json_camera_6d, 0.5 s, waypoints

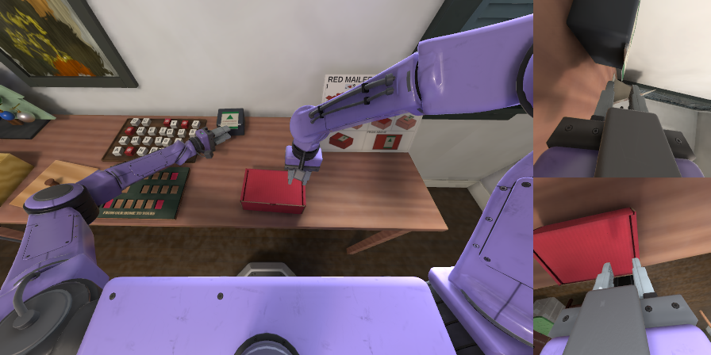R 98 6 570, -1 60 80, 100 7 -4, 35. L -171 -192 758, 75 -48 46, 10 -60 -80, 28. Base. Head 0 58. Camera 1363, 0 -53 -85
{"right": {"position": [0.098, 0.006, 0.570], "rotation": [0.082, -0.798, 0.598, 0.997, 0.070, -0.043], "gripper": 0.035}, "left": {"position": [-0.171, -0.192, 0.758], "rotation": [-0.654, -0.643, 0.398, 0.104, -0.597, -0.795], "gripper": 0.028}, "base": [0.000, 0.000, 0.000], "head": [-0.001, 1.014]}

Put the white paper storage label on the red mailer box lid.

{"right": {"position": [0.053, -0.049, 0.558], "rotation": [0.073, -0.843, 0.532, 0.997, 0.062, -0.039], "gripper": 0.034}, "left": {"position": [-0.172, -0.215, 0.771], "rotation": [-0.652, -0.645, 0.399, 0.104, -0.597, -0.796], "gripper": 0.001}, "base": [0.000, 0.000, 0.000], "head": [-0.003, 1.013]}
